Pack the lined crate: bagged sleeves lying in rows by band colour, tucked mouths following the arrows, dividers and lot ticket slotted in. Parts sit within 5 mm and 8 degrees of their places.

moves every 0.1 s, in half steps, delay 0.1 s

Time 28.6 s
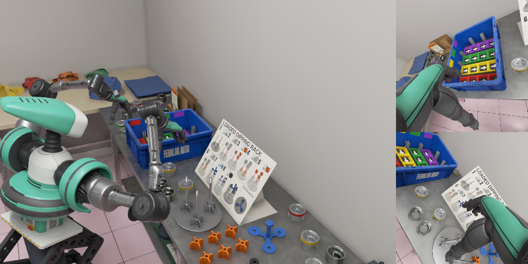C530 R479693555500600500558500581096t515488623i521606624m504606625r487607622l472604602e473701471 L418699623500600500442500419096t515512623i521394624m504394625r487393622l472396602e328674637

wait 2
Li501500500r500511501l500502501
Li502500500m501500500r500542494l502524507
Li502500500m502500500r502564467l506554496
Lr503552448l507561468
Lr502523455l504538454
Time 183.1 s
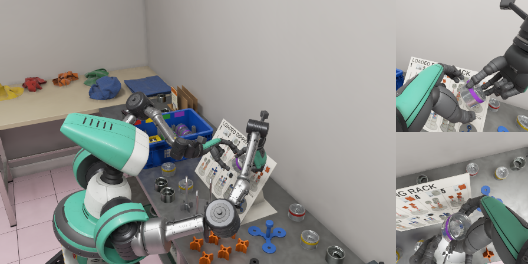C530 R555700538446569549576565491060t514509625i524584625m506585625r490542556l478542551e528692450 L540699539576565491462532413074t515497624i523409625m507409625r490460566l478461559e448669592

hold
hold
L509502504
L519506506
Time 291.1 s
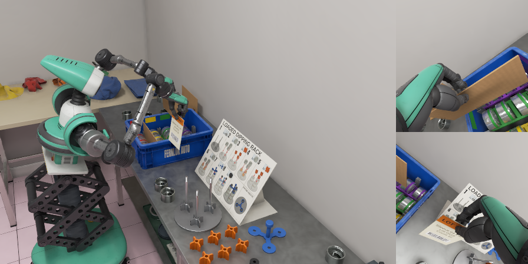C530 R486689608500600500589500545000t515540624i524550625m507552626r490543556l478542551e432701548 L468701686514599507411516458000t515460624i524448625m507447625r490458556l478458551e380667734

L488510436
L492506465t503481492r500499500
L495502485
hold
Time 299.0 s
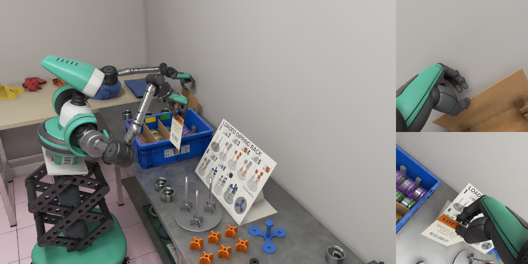C530 R486689609500600500589500545000t515540624i524551625m506552625r490543556l478542551e432701549 L492733797531594514414535461018t515470624i524437625m506436625r490460566l478461560e374700760

L498512500500502500500
L496524501e495504503
L495534503500502500500e495504503
L496532501500502500500e499506504
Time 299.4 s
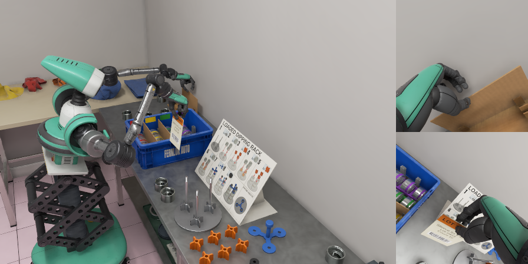C530 R486689609500600500589500545000t515540624i524551625m506552625r490543556l478542551e432700548 L492736798532594514414535462018t515470624i524437625m506436625r490460566l478461560e374700761

L496526499e495512505
L500512500t500495500i500505500m500504500e495510503
Le500504500
Lt500495500i500505500m500504500
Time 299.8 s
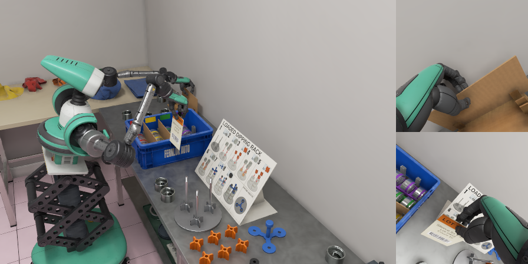C530 R486690609500600500589500545000t515540624i524551625m506552625r490543556l478542551e432701548 L492741798532594514414535463014t515467624i524439625m506438625r490460566l478461560e373702761

Lt500496500i500505500m500504500
Lt500496500i500505500m500504500
Ri496489495m500493497 Lt500496500i500505500m500505500
Lt500495500i500505500m500505500
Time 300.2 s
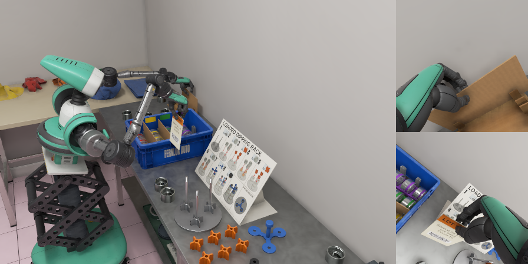C530 R486690609500600500589500545000t515540624i524551625m506552625r490543556l478542551e432701548 L492741798532594514414534463003t515462625i524445626m506443625r490460566l478461560e373702761

Lt499500500i499501500m500505500
Lt500496499i499503499m500501500
Ri499490496 Lt501488495i498506497m499503497r500500498l501500498
Lt502480492i498509496m499506496r500500497
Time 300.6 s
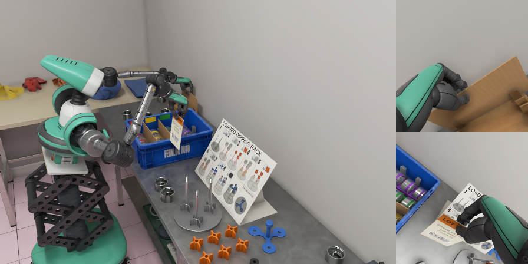C530 R486690608500600500589500545000t515540624i522551625m507552625r490543556l478542551e432701548 L492741797532594514414534463001t515462625i524446626m507446626r490460566l478461560e373702761

Lt502479491i497510496m499508495l501500497
Ri497489495 L498494500t502481492r500500497
L498484500r500500497l501500498
L500466500t502482493i498511496l501500498
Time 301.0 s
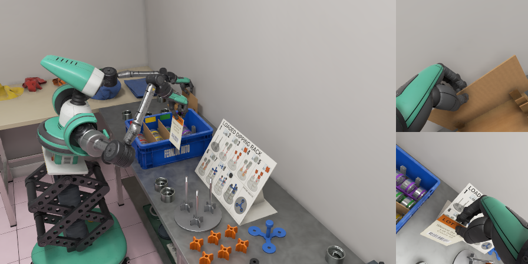C530 R486690609500600500589500545000t515540624i524551625m507552626r490543556l478542551e432701548 L492740798531594514414534463000t515459624i523446626m506446625r490460562l479461556e373702761

L500446500r500500497l500500498
L495428497
L485414493r500499497l500500498
L474412488e474460504
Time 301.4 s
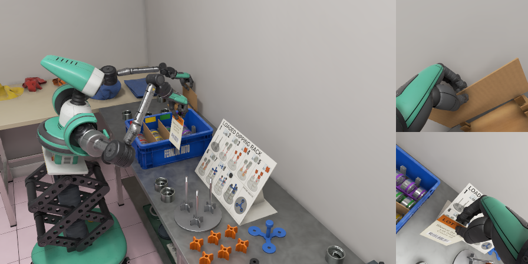C530 R486690609500600500589500545000t515540624i524551625m507552625r490543556l478542551e432701548 L491730797532594514414534463000t515460624i523447626m506446624r490460559l479461554e373699761

L464414486i498509496l500499498e465458508
L459418480e459458507
L456420478r500499499
L457432465498500502500
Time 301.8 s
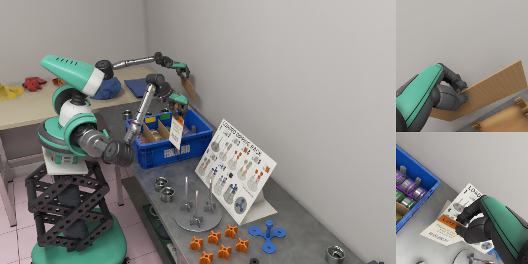C530 R486689609500600500589500545000t515540624i524551625m507552625r490543556l478542551e432701548 L485713795532594514414535463000t515460624i523448625m506446624r490459557l478460552e366690762

L465442449497500503500t503481492l500499499
L478460425497500503500r499499499
L494478400497500505500
L505492382496500507500e506470483
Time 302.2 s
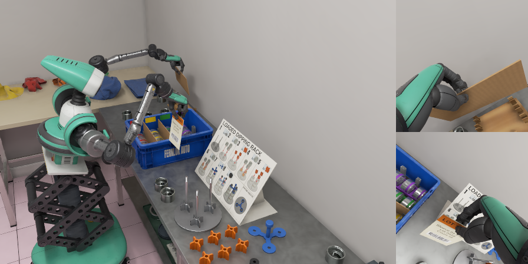C530 R486689609500600500589500545000t515540624i524551625m507552625r490543556l478542551e432701548 L477701784531594513414533462000t515460624i524448625m506446624r490458556l478459551e359685763

L513498374496500507500e518466475
L515498372496498507500e527470471
L515498372496498507500e534472467
L515498372496500507500e540470460
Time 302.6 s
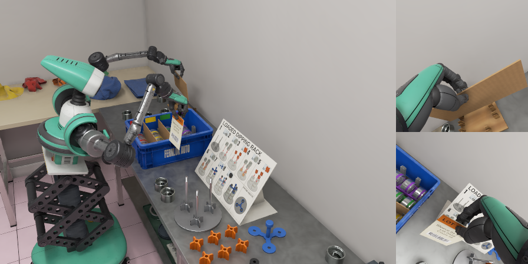C530 R486689609500600500589500545000t515540624i524551625m507552625r490543556l478542551e432701548 L479700755525596511412528461000t515460624i524448625m506446624r490458556l478459551e364677757

L515498372496500507500e541470454
L516498370496500507500e545472449
L516498370497500505500e548474443
L515498372497498505500e549478439
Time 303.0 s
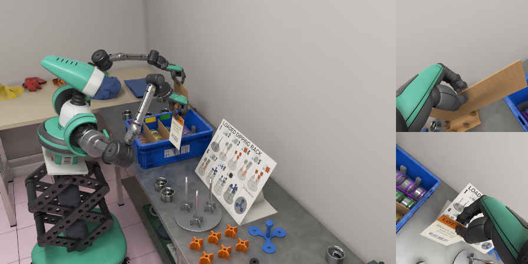C530 R486690609500600500589500545000t515540624i524551625m507552625r490543556l478542551e432701548 L481700732521597509411523460000t515460624i524448625m506446624r490458556l478459551e370672749

L515498372497498505500e550482434
L515500372496500507500e550486427
Ri497490496m499492496 L513506372497500505500e547490422
L510512383497500505500e541496427
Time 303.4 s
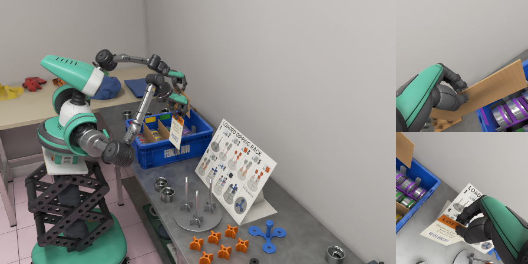C530 R486689609500600500589500545000t515540624i524551625m507552625r490543556l478542551e432701548 L483700705516598507411518459000t515460624i524448625m506446624r490458556l478459551e380668735

L507514397497500503500
L503510423
L501508451500500502500
L500504475
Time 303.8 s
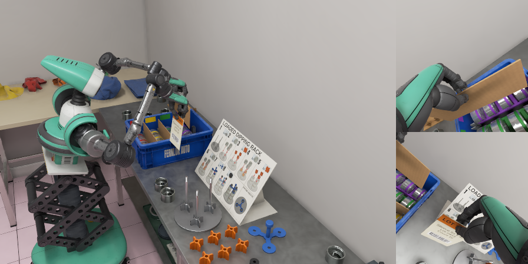C530 R486690608500600500589500545000t515540624i523551625m507552625r490543556l478542551e432701548 L485703682513599506410515458000t515460624i524448625m506446624r490458556l478459551e388668720

hold
hold
hold
hold
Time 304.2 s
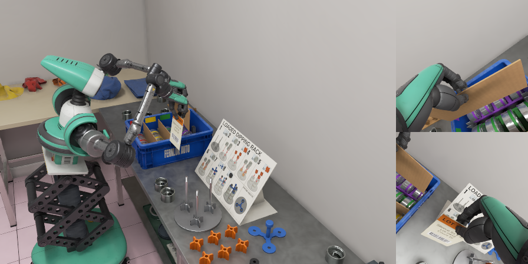C530 R486690609500600500589500545000t515540624i523551625m507552625r490543556l478542551e432701548 L485703680512599506410514458000t515460624i524448625m506446624r490458556l478459551e389668719

L500502500500498498500
L500506500498494498500
L498514500498492498500
L498526502498492498500
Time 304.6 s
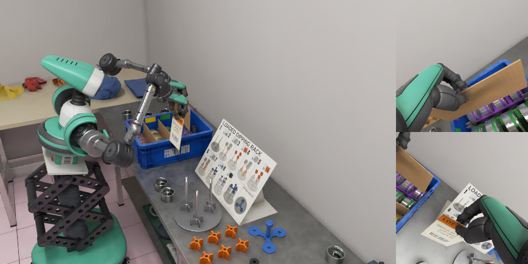C530 R486690609500600500589500545000t515540624i523551625m507552625r490543556l478542551e432701548 L485704680514599506412515455000t515460624i524448625m506446624r490458556l478459551e389668719

L500546502501494496500e503504505
L500564502500496498500e505508505
L498570500
L500566500
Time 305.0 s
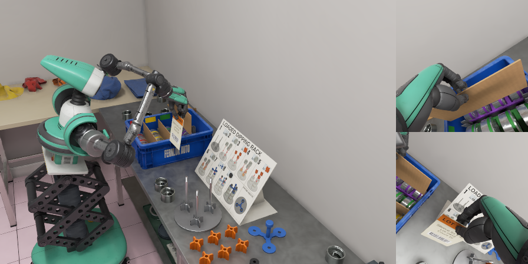C530 R486690608500600500589500545000t515540624i523551625m507552625r490543556l478542551e432701548 L484715680515599506414516452000t515460624i524448625m506446624r490458556l478459551e390670721

L500548500
L498530500
L498512498
Ri498491496m499491495
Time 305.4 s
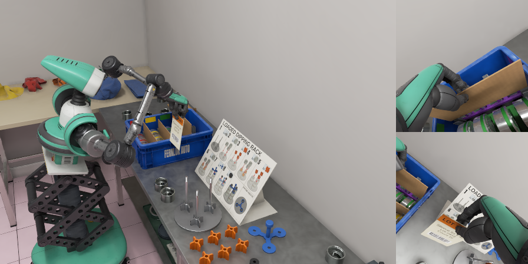C530 R486690609500600500589500545000t515540624i523551625m507552625r490543556l478542551e432701548 L484724680515599506414516452000t515460624i524448625m506446624r490458556l478459551e391672722

hold
hold
L500504502
L498512502
